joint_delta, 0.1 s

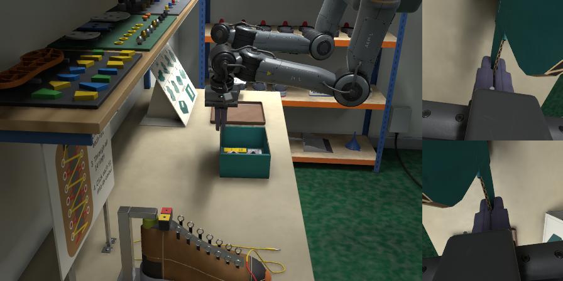R joints 12 -4 -21 90 33 -103 -107, 472 -101 201, -1 12 -99, 100 9 0, 5. L joints 3 -2 -4 102 19 -104 -99, 444 210 200, 1 -11 -99, -100 -9 0, 6. Torso joints 694. Base. Camera 330 1507 739, 10 -91 -41, -99 -12 1

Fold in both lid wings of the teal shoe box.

R488487531509409506561495 L500500500499500500500494 B500500500
